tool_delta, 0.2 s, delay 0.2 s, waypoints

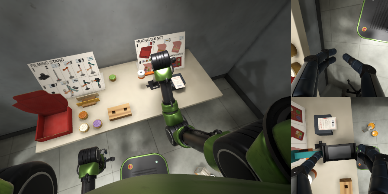R 118 583 485, 34 94 9, 30 -2 -95, 93, tips 0 -55 145, 12 54 147, -12 54 147. L -254 844 73, -8 92 38, 19 38 -90, 15, tips 0 17 145, 12 -16 147, -12 -15 146. Camera 1672, 0 86 51, 100 0 0

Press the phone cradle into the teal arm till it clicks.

R503501475500500500507t500497500i500504500m500504500 L500500500500500500501t500500500i500500500m500500500
